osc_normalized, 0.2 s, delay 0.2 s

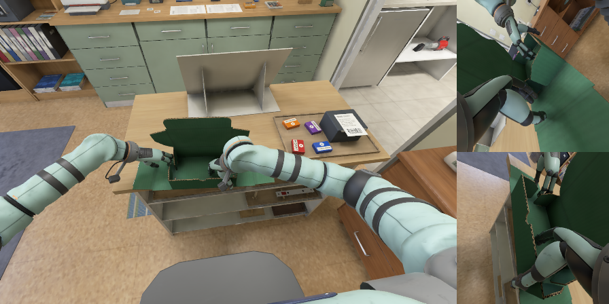R 406 -34 883, -13 -12 -98, 77 61 -18, 81, tips 14 -6 103, 18 89 104, 3 90 105. L 495 163 885, 25 -11 -96, -7 99 -13, 28, tips 13 -19 104, 18 -59 105, 3 -59 105. Base. Head -8 50. Camera 90 -10 1451, 60 -9 -79, -14 -99 1

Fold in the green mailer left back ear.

[0.001, -0.002, 0.000, 0.000, 0.000, 0.000, -1.00, 0.000, 0.000, 0.000, 0.000, 0.000, 0.000, 0.000, 0.000, 0.000, 0.014, -0.120, -0.002, 0.013, -0.044, 0.017, 0.30, 0.000, 0.000, 0.000, 0.000, 0.000, 0.000, 0.000, 0.000, 0.000, 0.000, 0.000, 0.000, 0.000, 0.000]
